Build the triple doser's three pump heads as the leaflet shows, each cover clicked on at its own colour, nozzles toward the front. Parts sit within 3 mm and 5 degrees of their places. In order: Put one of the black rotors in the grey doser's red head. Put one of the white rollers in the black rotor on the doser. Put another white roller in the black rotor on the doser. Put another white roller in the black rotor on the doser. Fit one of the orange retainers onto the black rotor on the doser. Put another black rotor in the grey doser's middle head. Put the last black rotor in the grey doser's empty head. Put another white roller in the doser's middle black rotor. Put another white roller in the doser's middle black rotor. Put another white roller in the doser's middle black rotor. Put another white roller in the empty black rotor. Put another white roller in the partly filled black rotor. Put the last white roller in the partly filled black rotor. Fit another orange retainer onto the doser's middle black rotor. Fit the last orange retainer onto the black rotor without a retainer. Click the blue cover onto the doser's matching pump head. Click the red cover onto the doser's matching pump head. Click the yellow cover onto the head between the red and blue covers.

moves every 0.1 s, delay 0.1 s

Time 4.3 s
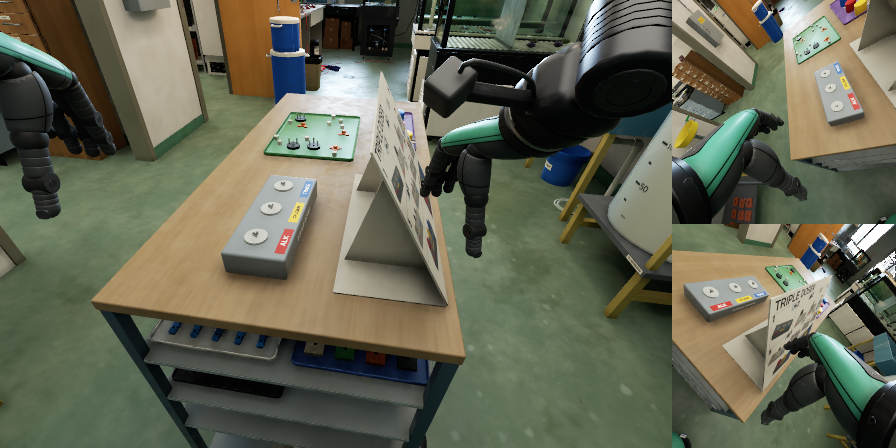C538 R534553328500600501484499599096t515488623i521606624m504606625r487607622l472604602e610496257 L438536320500600500515500401096t515512623i521394624m504394625r487393622l472396602e388545262 E490530

hold
R500497499 L500496499
R500490499e498487496 L500489499e502492499
R500481499501500500500e497476494 L501481499501500500500e503484497
R500474499e496470494 L500475498e505479497
R501474498e497472495 L500474498e506480499
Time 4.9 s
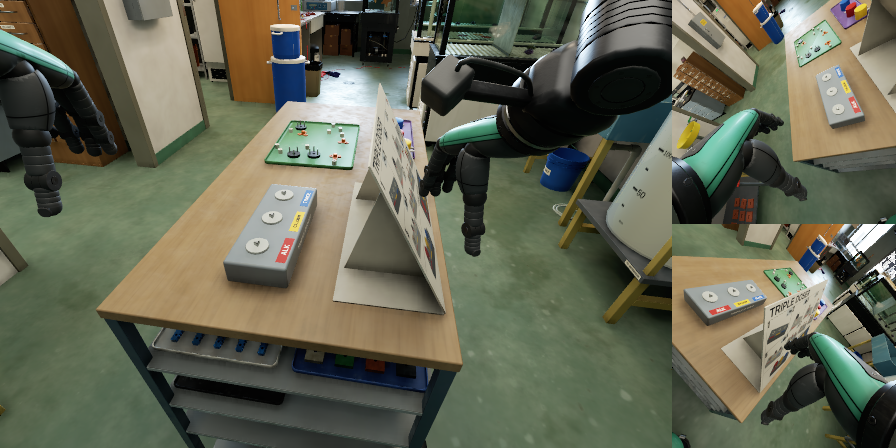C536 R534552330500600502484498599096t515488623i521606624m504606625r487607622l472604602e609496258 L438535322501600501515501401096t515512623i521394624m504394625r487393622l472396602e389547264 E490530

R500476499e497473496 L500477499e506480498
R500479501e497473497 L500480501e504481497
R500481501e497474497 L500481501e504481497
R500482500e497475498 L500482500e504482497
R500481500e497475499 L500481500e504482498
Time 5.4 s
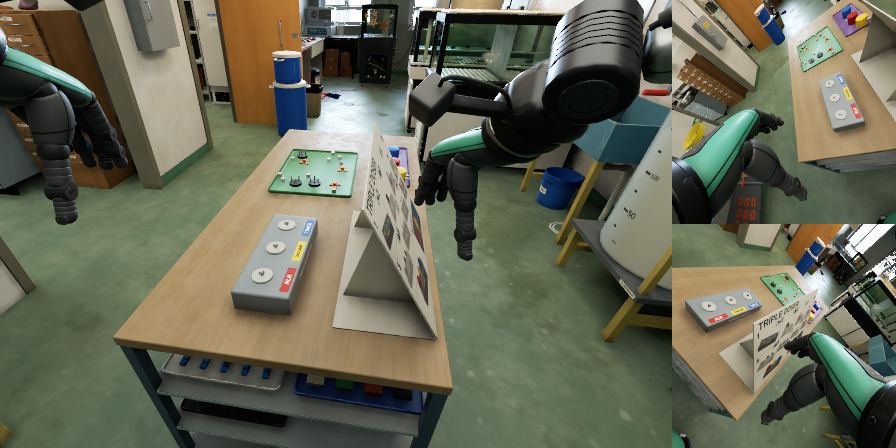C534 R533553335500600501484499599096t515488623i521606624m504606625r487607622l472604602e606494260 L437536327501600501516501401096t515512623i521394624m504394625r487393622l472396602e391549268 E490530

R500482501e497476499 L500483501e503483497
R500489501499500500500e497479501 L500489501499500500500e502486495
L499497501
R500501501
hold
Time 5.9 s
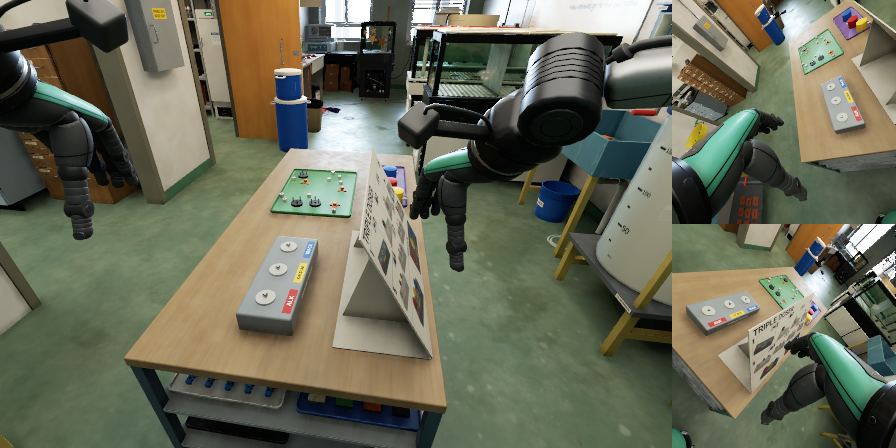C532 R532557338500600500484500599096t515488623i521606624m504606625r487607622l472604602e604492264 L436540330501600500516500401096t515512623i521394624m504394625r487393622l472396602e391551269 E490530

hold
R500498499
L501499499
B500502498
B499505495
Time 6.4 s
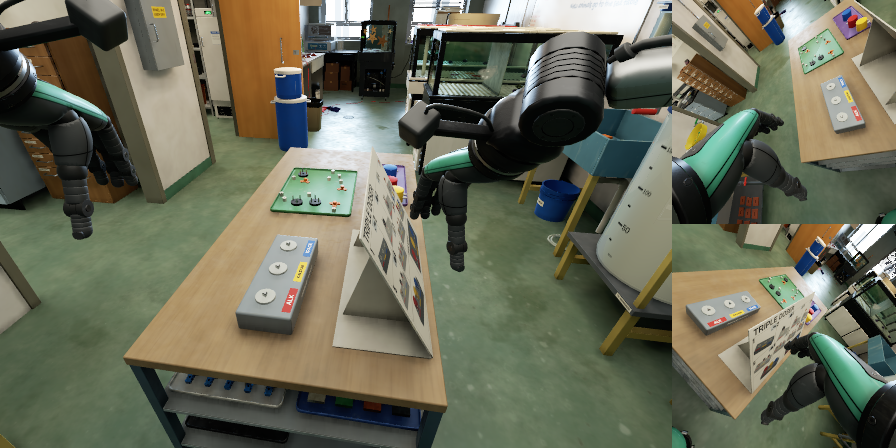C532 R532557338500600500484500599096t515488623i521606624m504606625r487607622l472604602e605493264 L436540330501600500516500401096t515512623i521394624m504394625r487393622l472396602e391551269 E490530

B499508492
B498511489
B498514486
B497517483
B497520480
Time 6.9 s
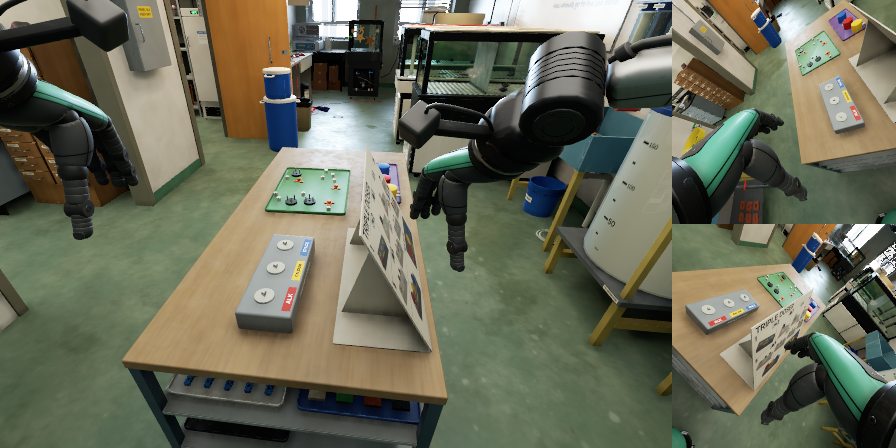C532 R532556338500600500484499599096t515488623i521606624m504606625r487607622l472604602e605493264 L436540330500600500516500401096t515512623i521394624m504394625r487393622l472396602e392551268 E490530

B497523477
B497525474
B496528471
B496531468
B496534466
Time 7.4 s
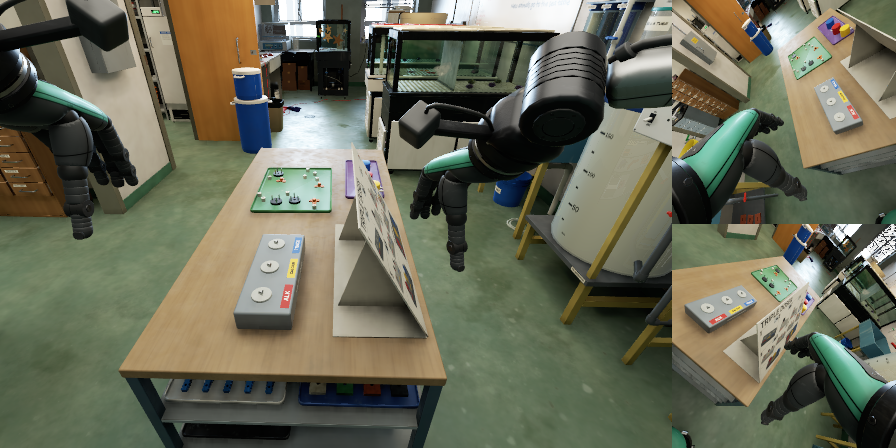C532 R532557338500600500484500599096t515488623i521606624m504606625r487607622l472604602e605493265 L436540330500600500516500401096t515512623i521394624m504394625r487393622l472396602e392551268 E490530

B496536464
B495538461
B495541458
B495543456
B495545455
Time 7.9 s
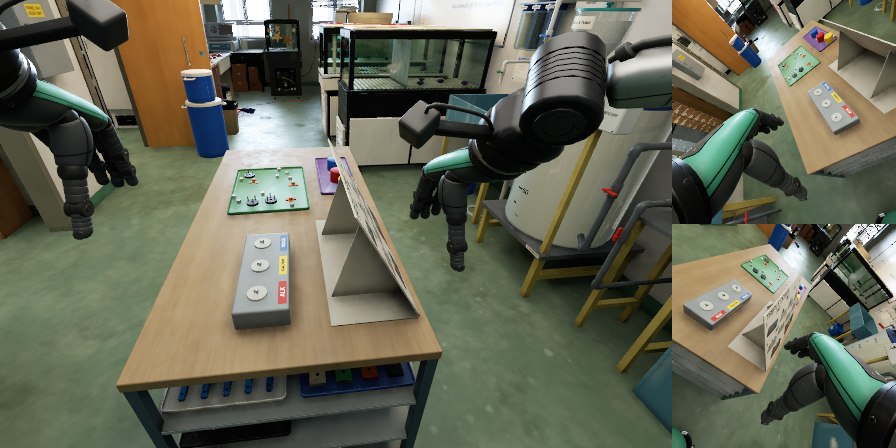C532 R532556338500600500484499599096t515488623i521606624m504606625r487607622l472604602e606493266 L436540330500600500516500401096t515512623i521394624m504394625r487393622l472396602e393551268 E490530

B494547453
B494549450
B494550449
B494552448
B494554446
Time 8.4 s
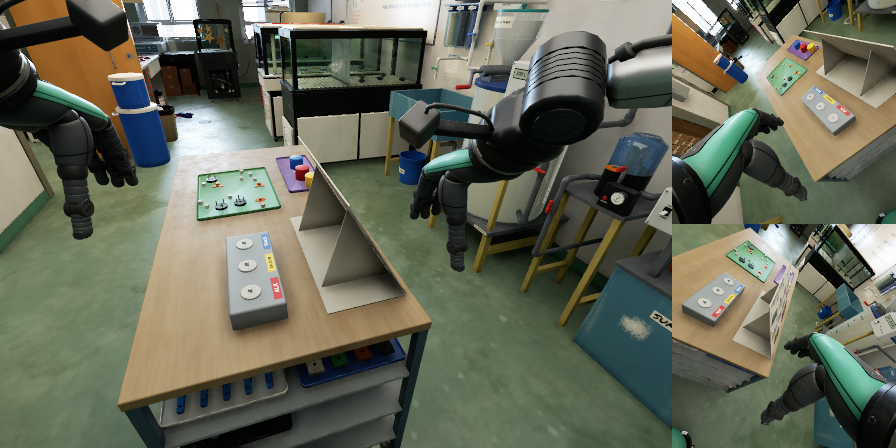C532 R532556338500600501484499599096t515488623i521606624m504606625r487607622l472604602e606493267 L436540330500600500516500401096t515512623i521394624m504394625r487393622l472396602e393551268 E490530

B495555444
B495555444
B494556443
B493558442
B494558441
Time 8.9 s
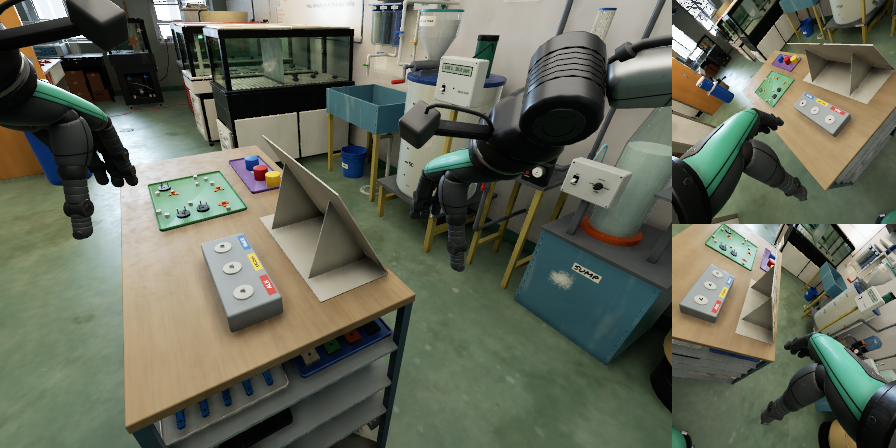C532 R532556338500600500484499599096t515488623i521606624m504606625r487607622l472604602e607493267 L436540330500600500516500401096t515512623i521394624m504394625r487393622l472396602e393551267 E490530

B494558441
B494559441
B494559440
L499500501 B494559440
B493559441
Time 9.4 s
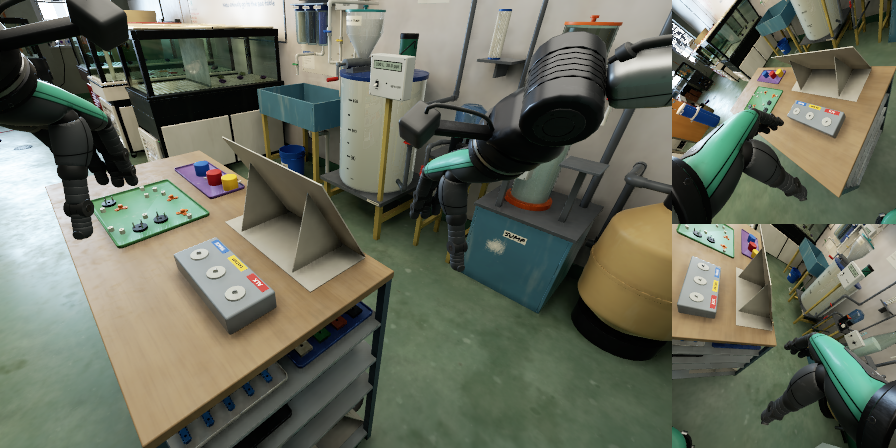C532 R532556338500600501484499599096t515488623i521606624m504606625r487607622l472604602e607493267 L436540330501600500516500401096t515512623i521394624m504394625r487393622l472396602e393551267 E490530

B494558441
B494557442
B494557442
B494556443
B494555444
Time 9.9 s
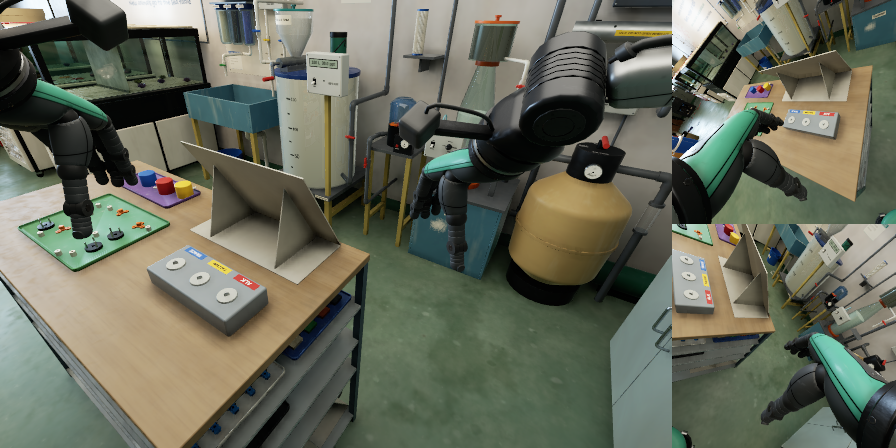C532 R532556338500600501484499599096t515488623i521606624m504606625r487607622l472604602e606493267 L436539330500600500516500401096t515512623i521394624m504394625r487393622l472396602e393551267 E490530

B494554445
B494553447
B494552448
B494550449
B495548451
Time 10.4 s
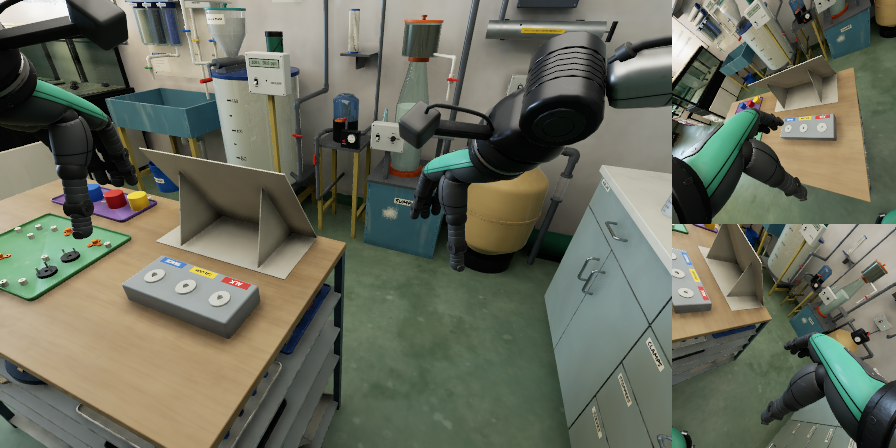C532 R532556338500600501484499599096t515488623i521606624m504606625r487607622l472604602e606493267 L436539330501600500516500401096t515512623i521394624m504394625r487393622l472396602e393551268 E490530

B495546454
B495544456
B495542457
B495540459
B495538462
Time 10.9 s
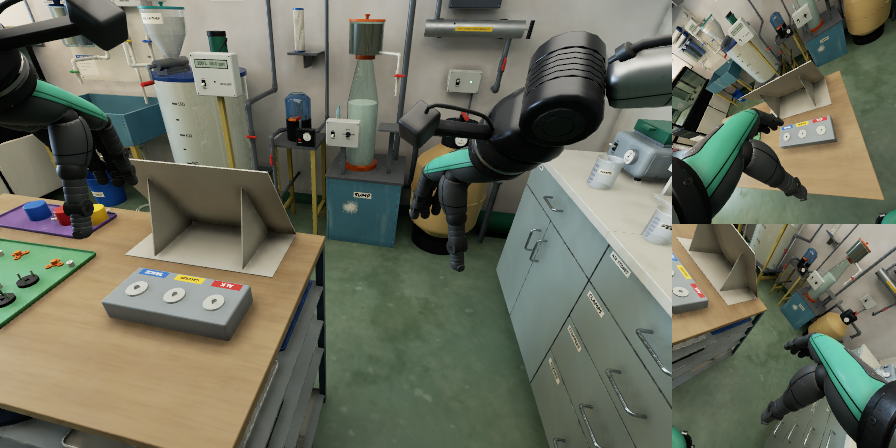C532 R532556338500600501484499599096t515488623i521606624m504606625r487607622l472604602e606493266 L436540330501600500516500401096t515512623i521394624m504394625r487393622l472396602e393551268 E490530

B496535465
B496532467
B496530469
B496528472
B497525475
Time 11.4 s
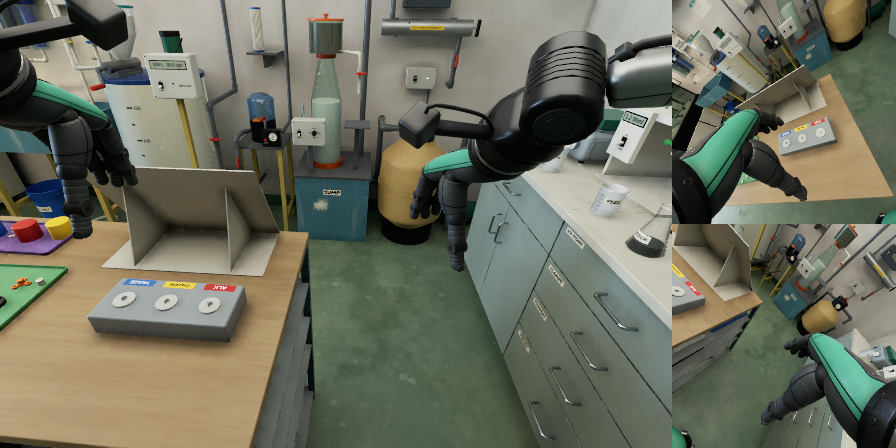C532 R532556338500600501484499599096t515488623i521606624m504606625r487607622l472604602e606493265 L436540330501600500516500401096t515512623i521394624m504394625r487393622l472396602e392551268 E490530

B497521478
B497518481
B497516484
B498513487
B499510490
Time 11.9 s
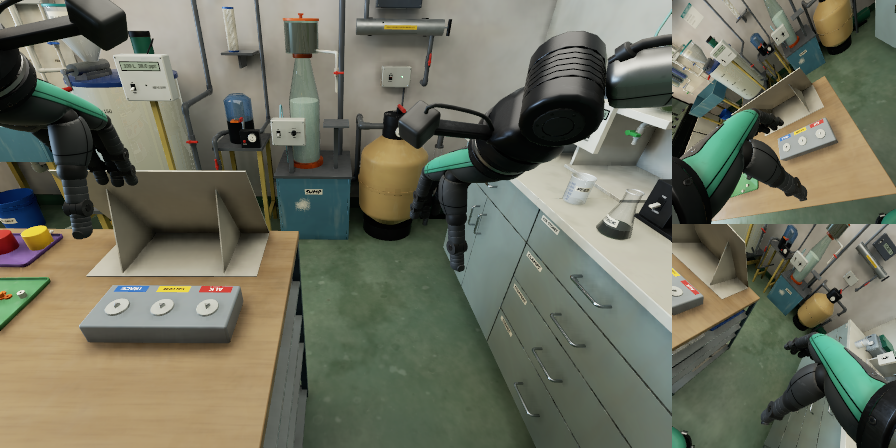C532 R532556338500600500484499599096t515488623i521606624m504606625r487607622l472604602e605493264 L436540330501600500516500401096t515512623i521394624m504394625r487393622l472396602e392551268 E490530

B499507493
hold
B500503499
B502509500
B504518500
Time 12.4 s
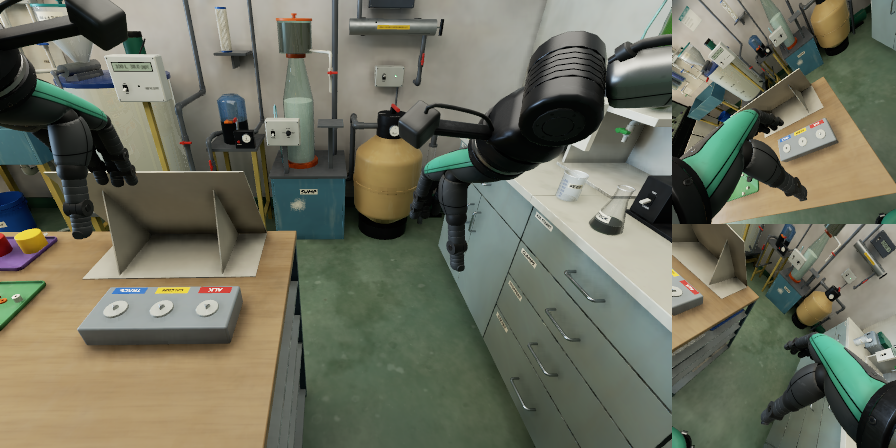C532 R532556338500600501484499599096t515488623i521606624m504606625r487607622l472604602e604493263 L436539330500600500516500401096t515512623i521394624m504394625r487393622l472396602e391551269 E490530

B506527499
B507537499
B509545499
B510551499
B511557499
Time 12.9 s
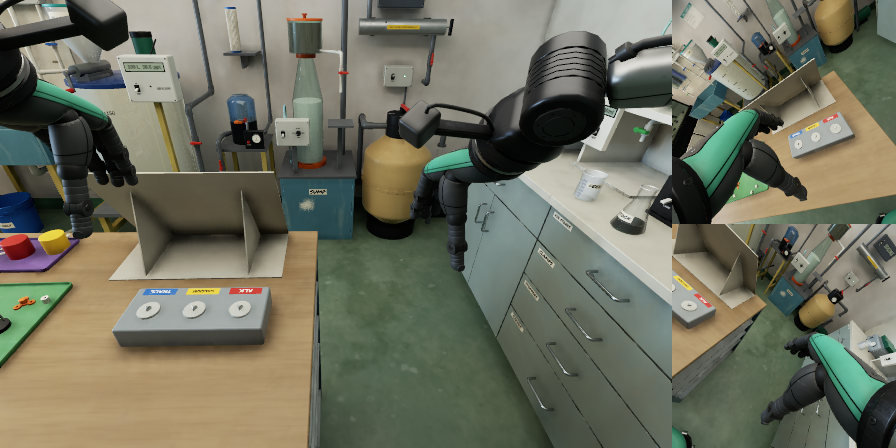C532 R532556338500600501484499599096t515488623i521606624m504606625r487607622l472604602e607493263 L436539330500600500516500401096t515512623i521394624m504394625r487393622l472396602e394551269 E490530

B512561499
B513563498
B513564498
B513564499
B512561499
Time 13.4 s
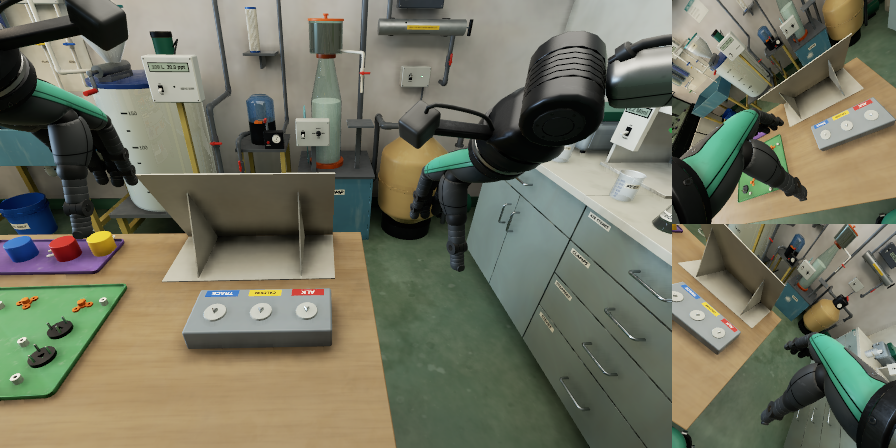C532 R532556338500600500484500599096t515488623i521606624m504606625r487607622l472604602e608493263 L436540330501600500516500401096t515512623i521394624m504394625r487393622l472396602e395551268 E490530

B511556499
B510551499
B509544499
B507536499
B505526499
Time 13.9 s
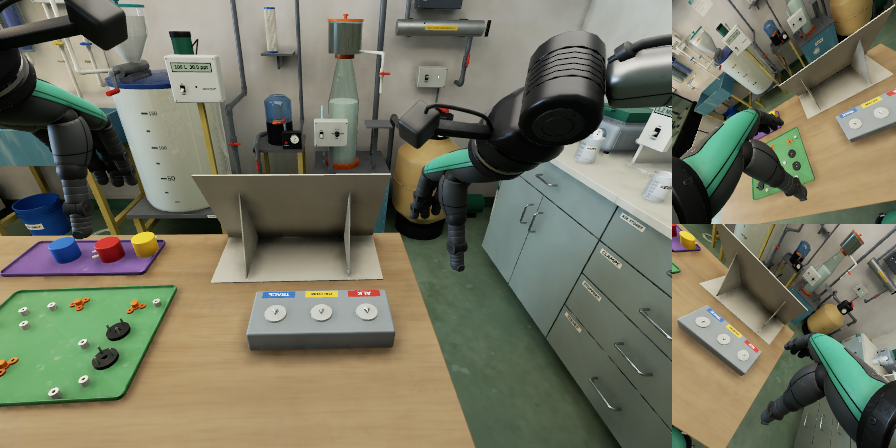C532 R533556338500600501484500599096t515488623i521606624m504606625r487607622l472604602e607493263 L436540330501600500516500401096t515512623i521394624m504394625r487393622l472396602e394551269 E490530

B503517499
hold
hold
hold
hold
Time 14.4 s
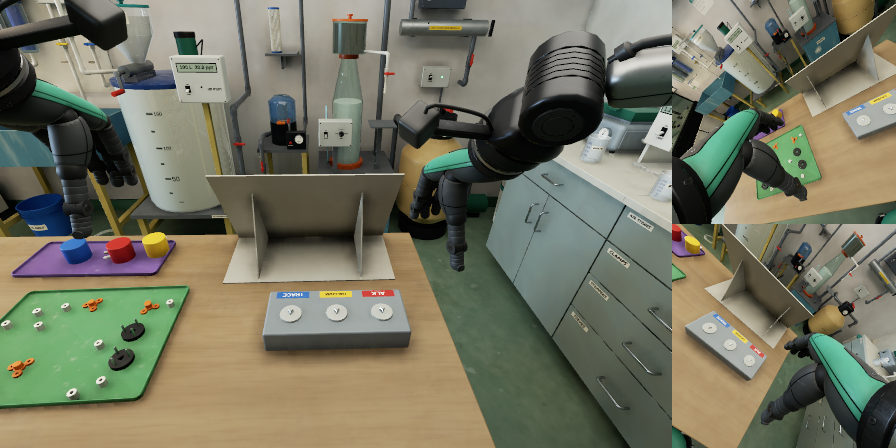C532 R532556338500600501484499599096t515488623i521606624m504606625r487607622l472604602e604493264 L436540330501600500516500401096t515512623i521394624m504394625r487393622l472396602e391551269 E490530

hold
hold
E509503
E532511
E563521
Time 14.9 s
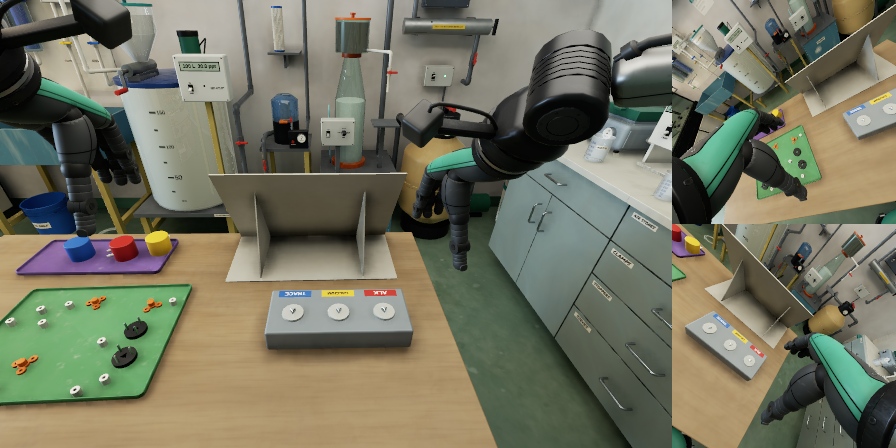C533 R535556337500600500486500599096t515488623i521606624m504606625r487607622l472604602e606493261 L438539331501600500514500401096t515512623i521394624m504394625r487393622l472396602e393551271 E491530

E587529
E593531
E576526
hold
hold
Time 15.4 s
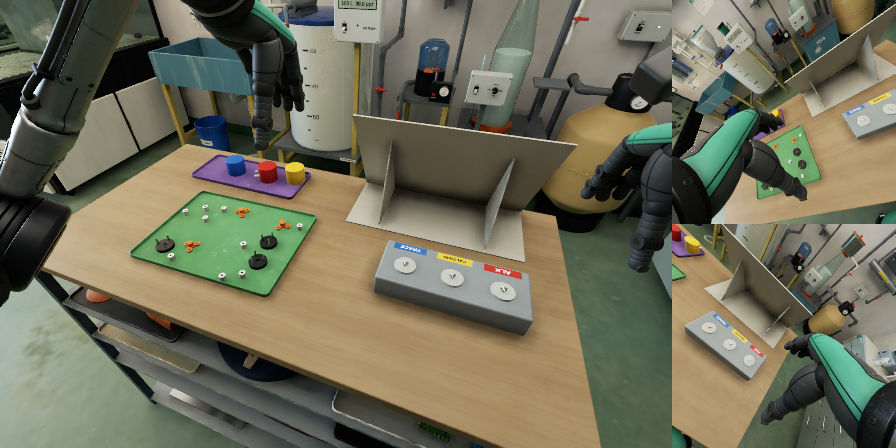C541 R576553314500600500527500596096t515488623i521606624m504606625r487607622l472604602e610489216 L486536348501600500472500404096t515512623i521394624m504394625r487393622l472396602e419548311 E515538

hold
hold
hold
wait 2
B501500497
B504502485
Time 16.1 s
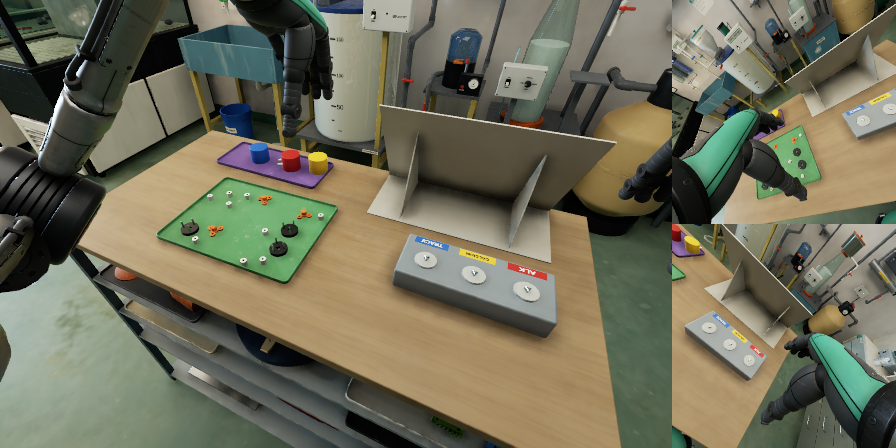C542 R580553311500600500531499595096t515488623i521606624m504606625r487607622l472604602e609489212 L491536349501600500468500405096t515512623i521394624m504394625r487393622l472396602e423547315 E517539

B509504468
B514506453
B517507444
B518507440
B517506443
